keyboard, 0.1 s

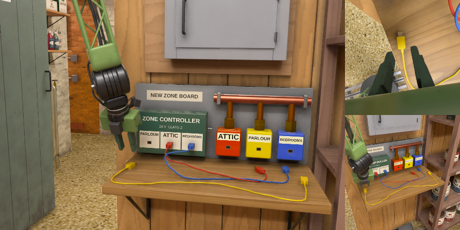R -135 296 1072, 14 91 40, 95 0 -32, 32. Base. Camera 365, 0 17 99, 100 -1 0

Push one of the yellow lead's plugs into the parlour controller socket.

> a1 f8 w3
